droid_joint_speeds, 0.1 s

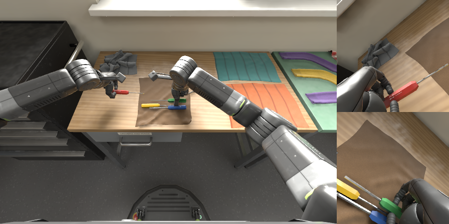R joints 58 14 -60 84 37 -92 55, 517 -33 795, -31 0 -95, 95 -1 -31, 6, tips 18 32 106, 18 60 108, 7 45 63, -10 42 56, -22 42 51. L joints 71 53 -78 104 44 -64 58, 540 235 837, 0 0 -100, -100 1 0, 5, tips 18 -32 106, 18 -60 108, 7 -45 63, -11 -43 56, -22 -42 51. Torso joints 260. Base. Head 0 52. Camera 101 1 1337, 56 0 -83, 0 -100 0

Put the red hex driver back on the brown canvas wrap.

[-0.02, 0.00, -0.01, -0.01, -0.02, 0.03, 0.00, 1.00, 0.000, 0.000, 0.000, 0.000, 0.000, 0.000, 0.000, 0.000, 0.000, 0.000, 0.000, 0.000, 0.000, 0.000, 0.000, 0.00, 0.00, 0.00, 0.00, 0.00, 0.00, 0.00, 1.00, 0.000, 0.000, 0.000, 0.000, 0.000, 0.000, 0.000, 0.000, 0.000, 0.000, 0.000, 0.000, 0.000, 0.000, 0.000, 0.000, 0.000, 0.000, 0.00, 0.00, 0.00]
